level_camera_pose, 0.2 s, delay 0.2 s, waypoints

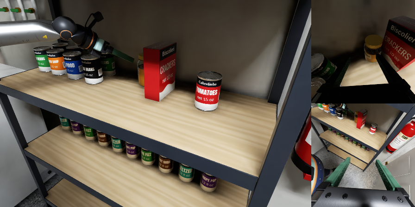R -34 51 10, 17 62 77, 99 -13 -11, 80. L -123 200 738, 64 53 56, 65 0 -76, 80. Camera 319, 0 48 88, 100 0 0
R492513252517562577599487489080 L469550434564553556565500424080

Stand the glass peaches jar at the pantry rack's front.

L473550436572553545553500415080
